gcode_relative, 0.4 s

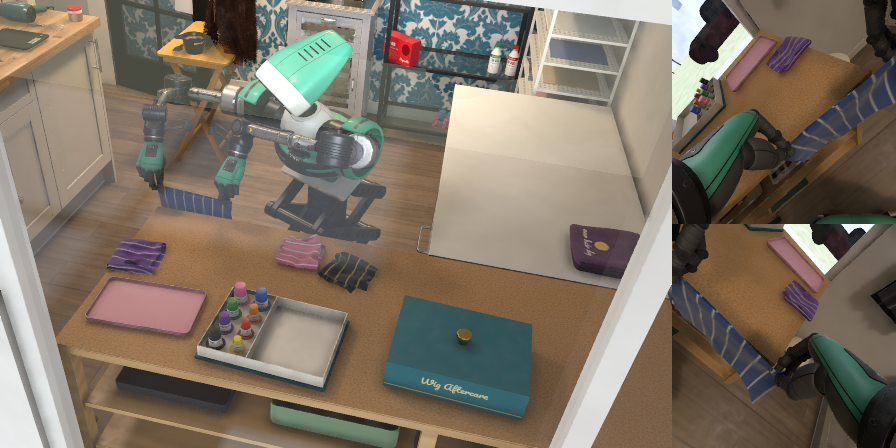R 547 -233 857, -8 -4 -100, 82 56 -9, 0, tips 17 43 122, 24 55 125, 5 51 123, -10 43 56, -22 42 51. L 459 -31 858, -9 -4 -100, -97 -24 10, 0, tips 12 -46 124, 22 -44 123, 7 -60 125, -10 -43 56, -22 -42 51. Base. Camera 1626 1172 1993, -67 -45 -59, -60 80 7

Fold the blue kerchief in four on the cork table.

T1 G91 G1 X6.3 Y2.6 Z-5.6 A0.0 B0.9 C0.0 S0.0
T2 G91 G1 X6.9 Y3.6 Z-6.0 A-0.1 B0.9 C0.0 S0.0
